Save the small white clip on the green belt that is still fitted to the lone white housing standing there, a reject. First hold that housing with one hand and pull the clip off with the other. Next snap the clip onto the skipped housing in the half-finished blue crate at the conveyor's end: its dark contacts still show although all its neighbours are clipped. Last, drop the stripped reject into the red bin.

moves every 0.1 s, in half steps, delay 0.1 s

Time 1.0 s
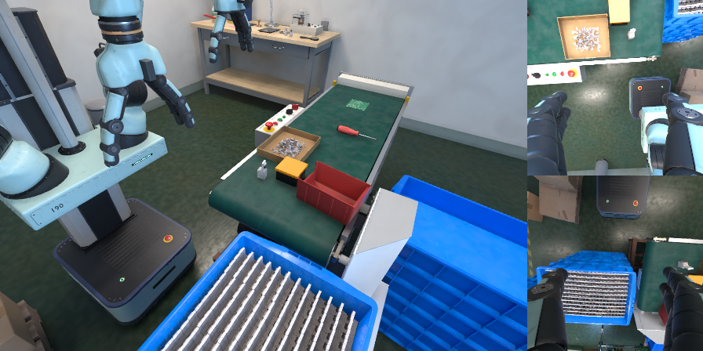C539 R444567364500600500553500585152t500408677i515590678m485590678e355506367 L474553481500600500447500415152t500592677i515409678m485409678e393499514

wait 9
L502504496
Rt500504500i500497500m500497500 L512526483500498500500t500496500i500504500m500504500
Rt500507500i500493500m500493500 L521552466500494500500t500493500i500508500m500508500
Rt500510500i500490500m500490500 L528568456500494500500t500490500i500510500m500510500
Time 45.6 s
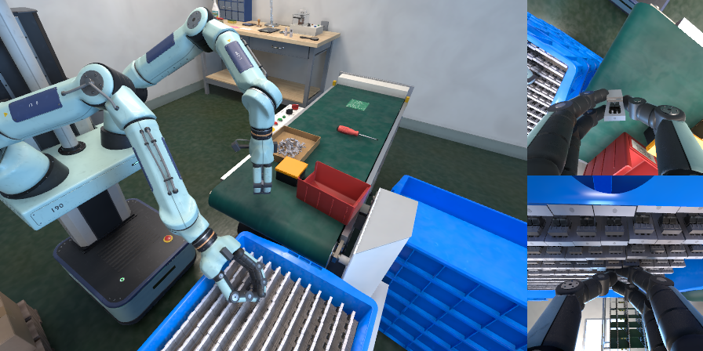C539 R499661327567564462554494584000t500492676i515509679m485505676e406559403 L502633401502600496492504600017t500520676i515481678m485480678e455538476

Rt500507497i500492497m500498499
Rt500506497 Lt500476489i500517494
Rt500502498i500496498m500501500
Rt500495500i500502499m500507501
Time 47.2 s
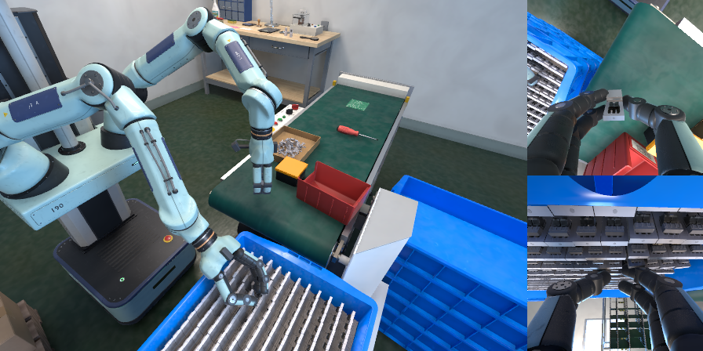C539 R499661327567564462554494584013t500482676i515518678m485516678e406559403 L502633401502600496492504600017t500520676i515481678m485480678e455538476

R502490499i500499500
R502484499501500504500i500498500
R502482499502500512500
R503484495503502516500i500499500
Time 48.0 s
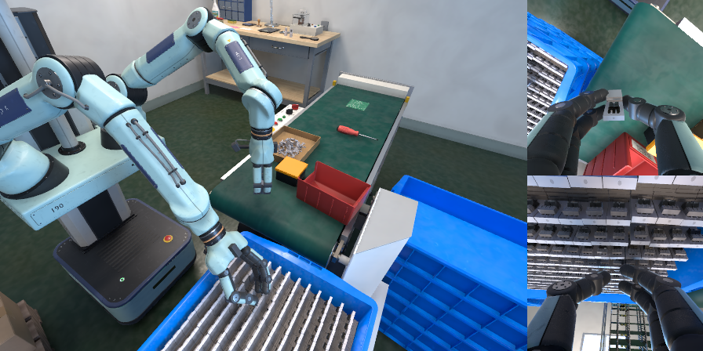C539 R500657325553576462556503583012t500482676i515517678m485516678e400547378 L502633401502600496492504600017t500520676i515481678m485480678e455538476

R502494490506504529500e494518430
R502498490506504529500e503532453
R502502496506502526500
R500502497503502516500
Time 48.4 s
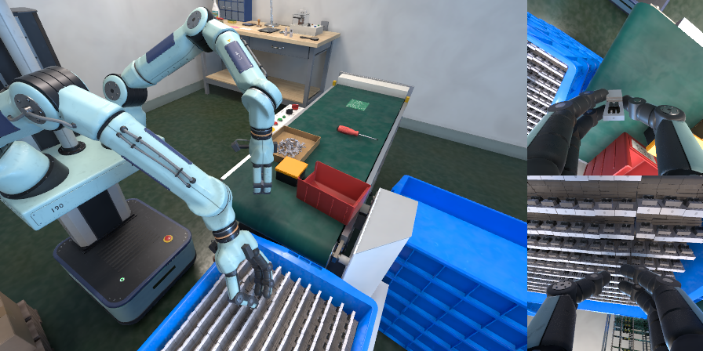C539 R500656324535586464557511582012t500482676i515517678m485516678e400553367 L502633401502600496492504600017t500520676i515481678m485480678e455538476

hold
hold
hold
Rt500488500
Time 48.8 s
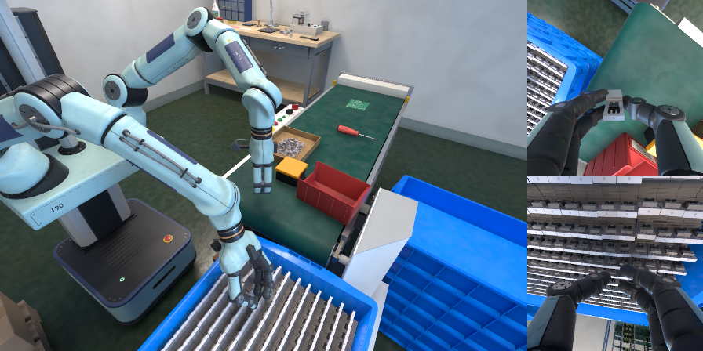C539 R500656323533587464557512581012t500482676i515517678m485516678e401554366 L502633401502600496492504600017t500520676i515481678m485480678e455538476

Rt500484502
Rt500479504
Rt500479502
Rt500479501
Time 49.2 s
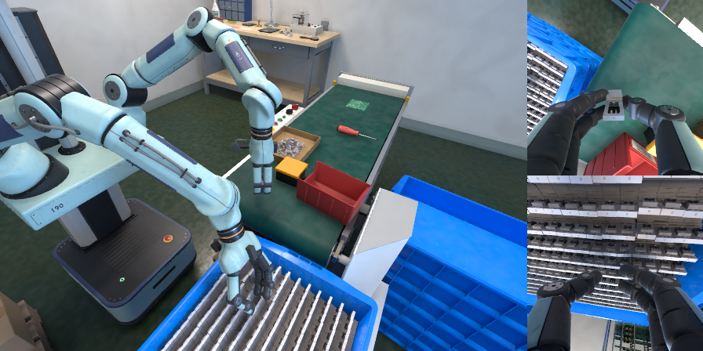C539 R500656323533587464557512581037t500457680i515517678m485516678e401554366 L502633401502600496492504600017t500520676i515481678m485480678e455538476

Rt500481500
hold
Rt500491501
Rt500494501
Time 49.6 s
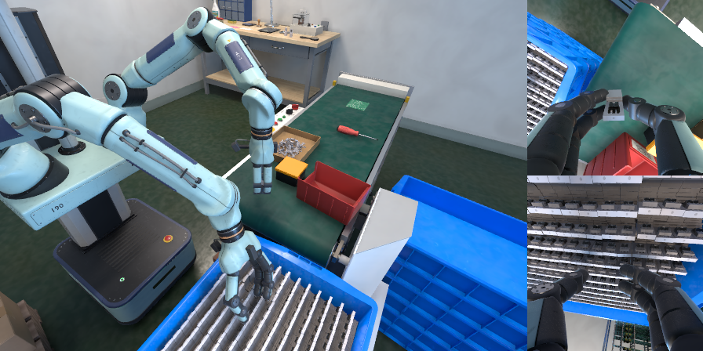C539 R500656323533587464557512581053t500441680i515517678m485516678e401554366 L502633401502600496492504600017t500520676i515481678m485480678e455538476

Rt500494501
Rt500494501
Rt500493500
R500500500t500493500
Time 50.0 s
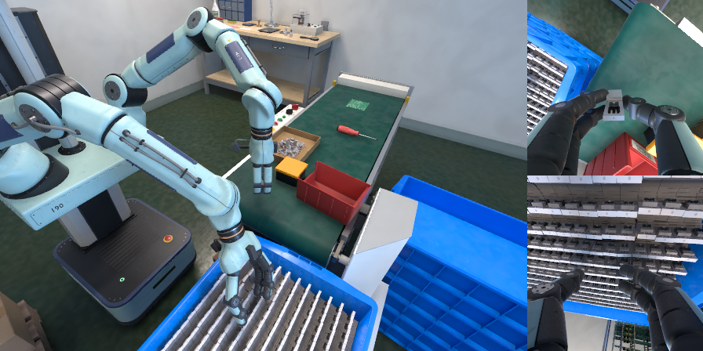C539 R500656323533587464557512581061t500433681i515517678m485516678e401554366 L502633401502600496492504600017t500520676i515481678m485480678e455538476

R501504502495502504500t500493500
R503510503491506508500t500494500
R502512506491506505500t500494500
R500510503t500493499
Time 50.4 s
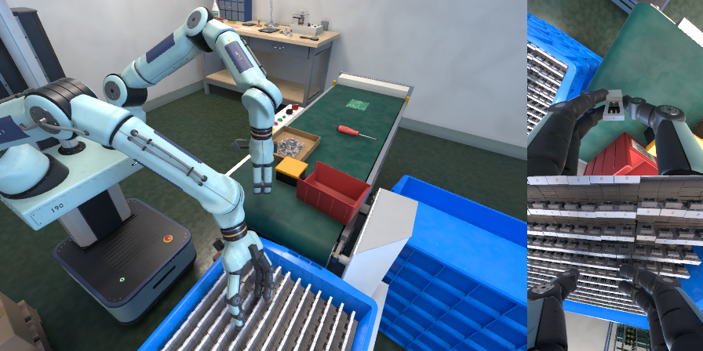C539 R500658324529586459559518579069t500425681i515517678m485516678e403557370 L502633401502600496492504600017t500520676i515481678m485480678e455538476

R497508500t500493499
R499508498t500492498
R502506499t500493498
R502506499t500493498
